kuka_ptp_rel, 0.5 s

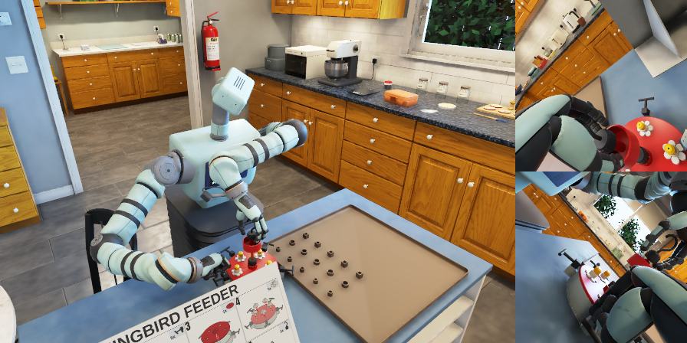R joints 43 61 -14 94 -86 99 83, 485 -231 41, -4 42 -91, -8 90 42, 0, tips 18 37 68, 15 40 104, 5 37 63. L joints 132 12 -85 73 121 -115 146, 503 -144 154, 0 0 -100, -94 -35 0, 38, tips 12 -14 104, 20 -65 105, 5 -65 105. Torso joints 156. Base. Camera 1172 -576 752, -74 50 -45, 57 82 -1

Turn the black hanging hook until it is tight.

L: PTP_REL {A1 -0.10, A2 0.81, A3 -0.07, A4 0.88, A5 -0.06, A6 0.08, A7 0.02}
L: GRIP(38.3)
